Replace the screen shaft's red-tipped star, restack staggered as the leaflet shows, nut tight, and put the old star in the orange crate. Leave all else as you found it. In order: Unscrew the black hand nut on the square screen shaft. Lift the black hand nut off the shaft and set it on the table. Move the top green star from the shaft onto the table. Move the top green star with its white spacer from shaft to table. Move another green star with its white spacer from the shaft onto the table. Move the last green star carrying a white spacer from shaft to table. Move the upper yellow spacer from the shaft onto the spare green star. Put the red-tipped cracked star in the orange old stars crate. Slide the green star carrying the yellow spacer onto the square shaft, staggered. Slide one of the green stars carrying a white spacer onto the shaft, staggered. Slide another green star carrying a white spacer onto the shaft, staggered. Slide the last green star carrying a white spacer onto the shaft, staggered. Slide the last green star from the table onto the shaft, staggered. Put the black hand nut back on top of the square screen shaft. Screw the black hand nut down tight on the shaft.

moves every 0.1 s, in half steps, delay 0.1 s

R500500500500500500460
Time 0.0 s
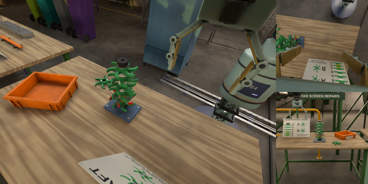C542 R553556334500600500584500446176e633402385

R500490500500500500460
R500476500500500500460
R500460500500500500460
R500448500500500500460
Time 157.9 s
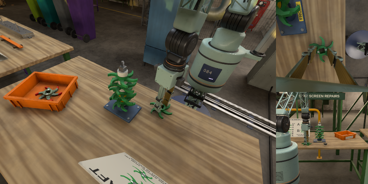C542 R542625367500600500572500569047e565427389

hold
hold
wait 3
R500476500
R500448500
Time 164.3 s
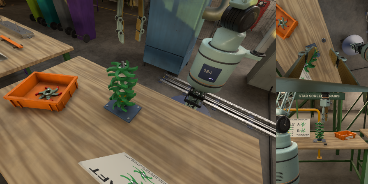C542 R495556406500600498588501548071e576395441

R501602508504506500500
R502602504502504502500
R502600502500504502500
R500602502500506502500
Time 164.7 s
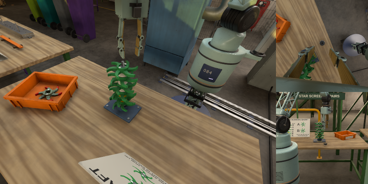C542 R495579408501600499590500545071e563405436

R502602504
R502598504500504502500
R500596502500506502500
R500590502
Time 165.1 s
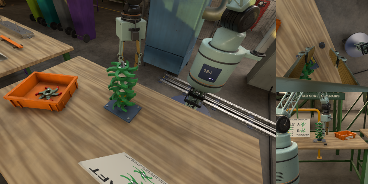C542 R495601409501600500591499541071e549417431

R500572502500502502500
R500550502
R502524500
hold
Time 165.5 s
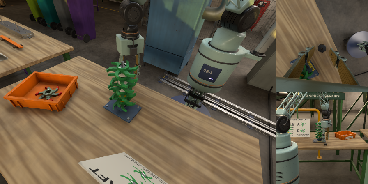C542 R495616410501600500592499539071e542425428

hold
hold
hold
R500522500
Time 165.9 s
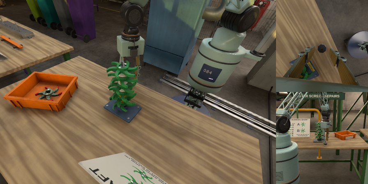C542 R495616409500600500592500539071e542425428

R500544498500502502500
R498550498
R500536500
R500520500
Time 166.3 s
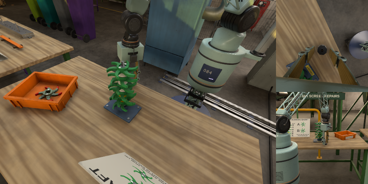C542 R495625409500600500592500539071e537431426

hold
hold
R500498500500500500460
R500500500500500500460
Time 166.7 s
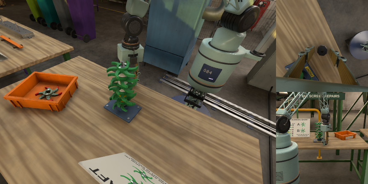C542 R495626409500600500592500539070e537432426

R500500500500500500460
R500500500500500500467
hold
hold
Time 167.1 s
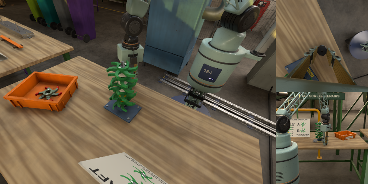C542 R495626409500600500592500539042e537432426

hold
hold
R500476500
R500448500
R502420500500496500500
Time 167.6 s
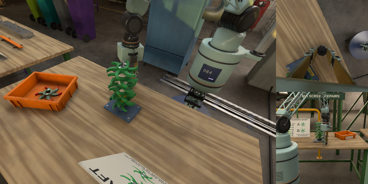C542 R495620409499600500592501539042e540428427

R500406500500492498500
R500398498500482498500
R500398496500472498500
R500398496502464498500
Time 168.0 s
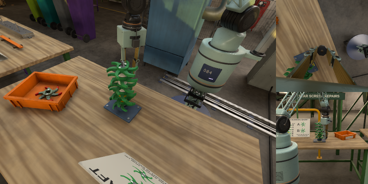C542 R495598409499600499586502551042e553413432

R498398496502462498500
R498398496500462496500
R500400496500462496500
R498400496500460498500
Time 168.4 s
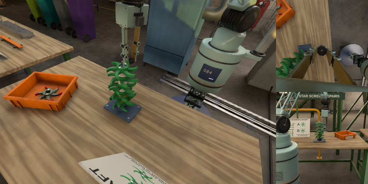C542 R495576408499600499568501574042e567402437

R498400494502460498500
R497400486502458498500
R496406472500456498500
R492428447500452498500
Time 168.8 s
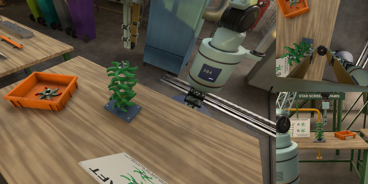C542 R495554404499600500540501591042e579394440

R489452423500452498500
R488478405500456498500
R489494399500458500500
R485502397498460502500
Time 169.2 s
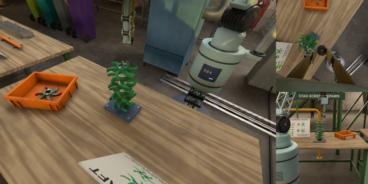C542 R492547385501600501507499600042e578397431

R487504399496462500500
R490510415496468500500
R490518433496476502500
R495526462496484502500
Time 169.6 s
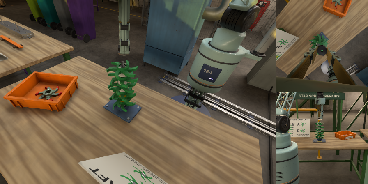C542 R490549367501600502482499598042e574403420

R497532484
R498522496
hold
hold
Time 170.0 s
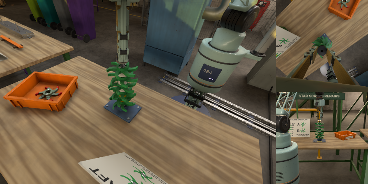C542 R490553364500600500480500598042e572404419

hold
hold
R500502502
R502504502
R502508502
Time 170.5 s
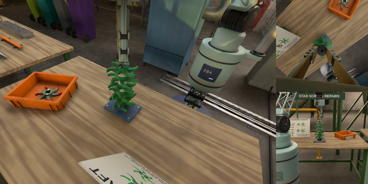C542 R490553365500600500480500598042e572404419

R500508502
R500508500
R500508500
R500510500
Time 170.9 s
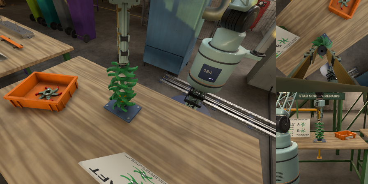C542 R490555365500600500480500598042e572405418

R500510500
R500508500
R500508500
R500508500
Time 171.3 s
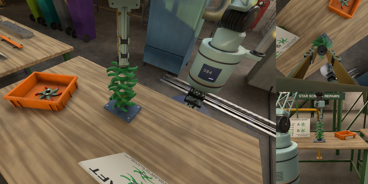C542 R490557365500600500480500598042e571406418

R500500500
hold
hold
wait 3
R500500500500532500500
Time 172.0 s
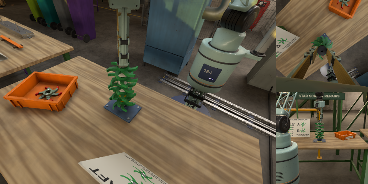C542 R490558365500600500480500598042e571406418

R500502500500566500500
R500502500500578500500
R500502500500578500500
R500502500500578500500
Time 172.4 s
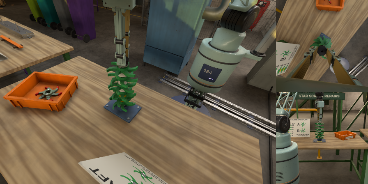C542 R490558365500600500527500596042e571406418

R500502502500578500500
R500502502500578500500
R500502502500578500500
R500502500500576500500
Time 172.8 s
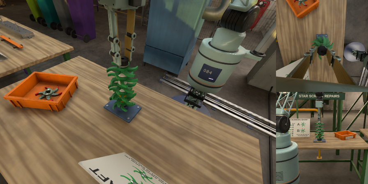C542 R490558365500600500577500563042e571406418

R500502502500576500500
R500502502500578500500
R502502502500578500500
R502502502500578500500
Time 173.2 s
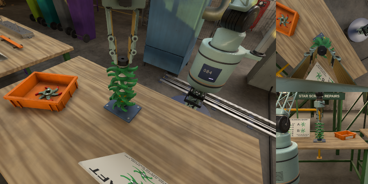C542 R490558365500600500600500508042e571405418

R502502502500578500500
R502502502500576500500
R502502502500578500500
R502502502500578500500
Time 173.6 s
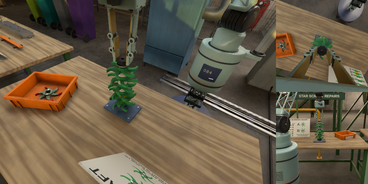C542 R490558365500600500587500450042e571405418

R502502502500578500500
R502502502500578500500
R502502502500576500500
R502502502500578500500
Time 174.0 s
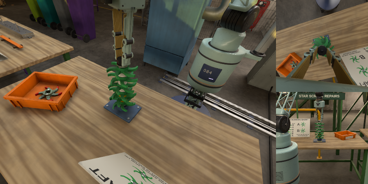C542 R490558365500600500543500409042e571405418

R502502502500578500500
R502502500500576500500
R502502500500576500500
R502502500500578500500
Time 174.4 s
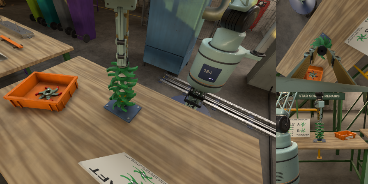C542 R490558365500600500484500401042e571406418

R502502500500578500500
R502502500500578500500
R502502500500578500500
R502502500500578500500
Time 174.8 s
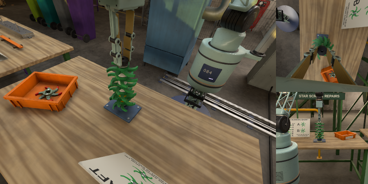C542 R490558365500600500430500428042e571406418

R502502500500578500500
R502502500500578500500
R502502500500576500500
R502502500500576500500
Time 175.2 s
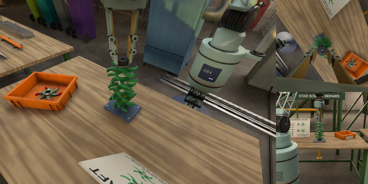C542 R490558365500600500402500481042e571406418

R502502500500578500500
R502502500500578500500
R502502500500578500500
R500502500500556500500
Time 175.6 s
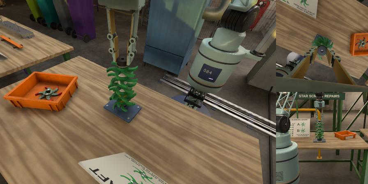C542 R490558365500600500408500540042e571406418

R500502500500524500500
hold
hold
R500502500500500500521
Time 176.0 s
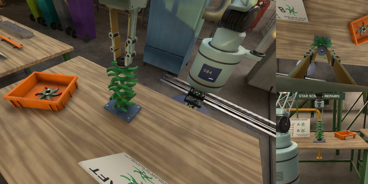C542 R490558365500600500417500556042e571406418

hold
hold
hold
hold
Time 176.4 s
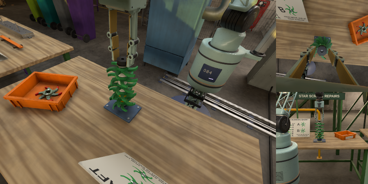C542 R490558365500600500417500556063e571406418

hold
R500500500500492500500
R500500500500462500500
R500500500500434500500
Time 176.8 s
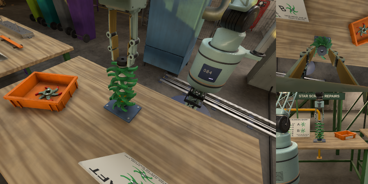C542 R490558365500600500411500545063e571406418

R500500500500424500500
R500500500500422500500
R500500500500422500500
R500500500500422500500
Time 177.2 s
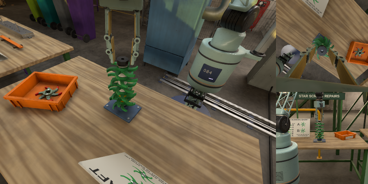C542 R490558365500600500401500487063e571406418

R500500500500422500500
R500500500500424500500
R500500500500424500500
R500500500500422500500
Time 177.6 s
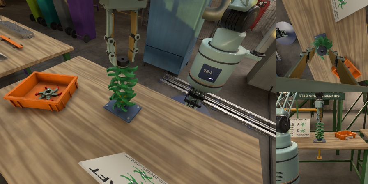C542 R490558365500600500426500433063e571406418

R500500500500422500500
R500500500500424500500
R500500500500424500500
R500500500500424500500
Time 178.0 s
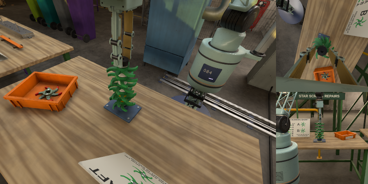C542 R490558365500600500478500403063e571406418

R500500500500424500500
R500500500500424500500
R500500500502422500500
R500500500502422500500
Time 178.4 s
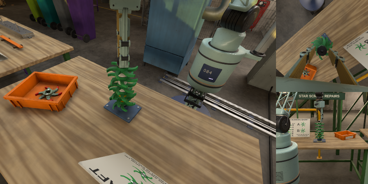C542 R490558365500600500537500407063e571406418

R500500500500422500500
R500500502500424500500
R500500500500424500500
R500500498500422500500
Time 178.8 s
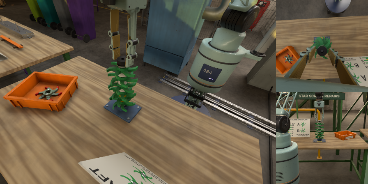C542 R490558365500600500583500444063e571406418

R500500500500422500500
R500500500500424500500
R500500500500424500500
R500500500500422500500
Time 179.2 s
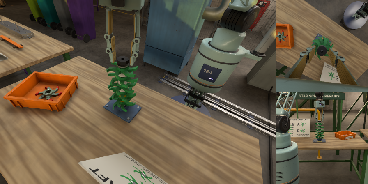C542 R490558365500600500600500501063e571406418

R500498500500422500500
R500500500500424500500
R500500500500424500500
R500500500500424500500
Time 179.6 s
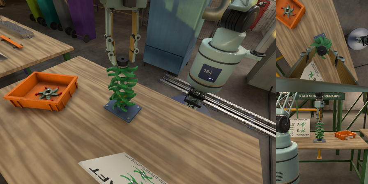C542 R490558365500600500582500558063e571406418

R500500500500422500500
R500500500500422500500
R500500500500424500500
R500500500500424500500
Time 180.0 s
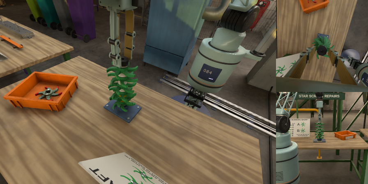C542 R490558365500600500534500594063e571406418

R500500500500422500500
R500500500500424500500
R500500500500446500500
hold
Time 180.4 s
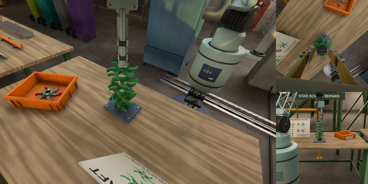C542 R490558365500600500482500598063e571406418

R500500500500498500500
hold
R500500500500500500463
hold
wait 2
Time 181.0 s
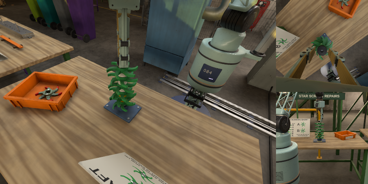C542 R490558365500600500480500598060e571406418

hold
hold
R500500500500502500500
R500500500500524500500
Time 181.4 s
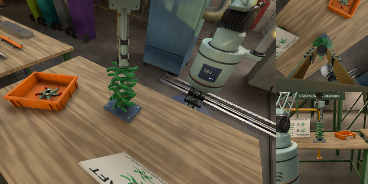C542 R490558365500600500481500598042e571406418

R500500500500556500500
R500500500500574500500
R500500500500578500500
R500500500500578500500
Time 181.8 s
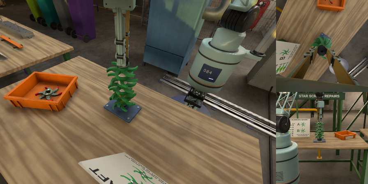C542 R490558365500600500524500597042e571406418

R500500502500578500500
R500500502500576500500
R500500502500576500500
R500500502500576500500
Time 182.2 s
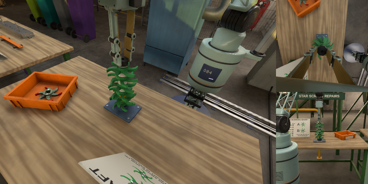C542 R490558365500600500575500566042e571406418

R500500502500578500500
R500500502500578500500
R502500502500578500500
R502500502500578500500
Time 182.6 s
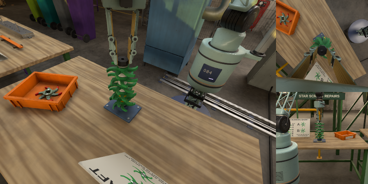C542 R490558365500600500599500512042e571406418

R502500502500576500500
R502500502500578500500
R502500502500578500500
R502500502500578500500
